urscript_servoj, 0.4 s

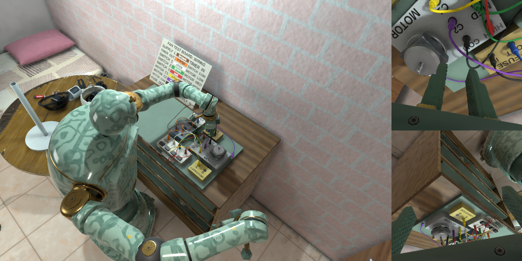R joints 119 28 -100 57 -93 118 54, 595 -181 1061, -18 34 -92, -89 -46 1, 110. L joints 72 57 -46 117 126 -137 107, 490 300 968, 20 2 -98, -9 100 0, 25. Torso joints 254. Base. Camera 455 -513 1948, -4 64 -77, 99 15 7
servoj([2.0730, 0.4911, -1.7511, 0.9970, -1.6210, 2.0619, 0.9395]) # right
rq_move(0) # right
servoj([1.2637, 0.9880, -0.8005, 2.0449, 2.1940, -2.3968, 1.8607]) # left
rq_move(197) # left
set_torso([0.254])
set_base([0.000, 0.000, 0.0000])

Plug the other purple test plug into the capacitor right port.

servoj([2.0714, 0.4906, -1.7510, 0.9956, -1.6204, 2.0617, 0.9385]) # right
servoj([1.5281, 0.8545, -1.0739, 1.5556, 2.4683, -2.4686, 2.2217]) # left
set_base([0.000, 0.000, -0.0001])
